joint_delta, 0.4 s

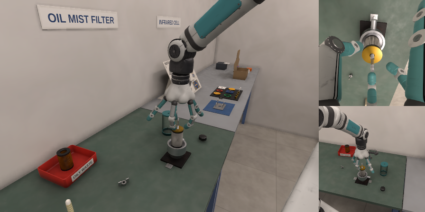R joints -5 17 113 0 50 -144, 537 40 162, 0 0 -100, -85 53 0, 59, tips 0 -38 146, 103 -33 138, 22 30 146, -22 30 146, -102 -33 139. Torso joints 647. Base. Camera 152 486 483, 67 -62 -40, -67 -74 1

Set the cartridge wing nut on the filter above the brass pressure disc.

R476486435497559477503t500499500i510496491m501501500r499501500l489497491 B500500500
